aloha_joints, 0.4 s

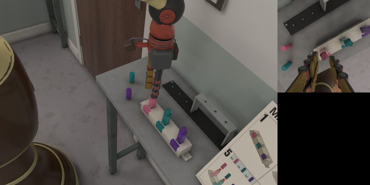R joints 37 18 31 91 0 39 -6, 482 -343 123, 0 0 -100, -51 -86 0, 27. Torso joints 261. Base. Camera 92 -730 729, 43 50 -76, 81 -59 7
[0.650, 0.319, 0.547, 1.593, -0.003, 0.673, -0.111, 0.21, 0.261, 0.000, 0.000, 0.000]

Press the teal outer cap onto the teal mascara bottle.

[0.528, 0.247, 0.564, 1.666, -0.003, 0.656, -0.237, 0.31, 0.261, 0.000, 0.000, 0.000]
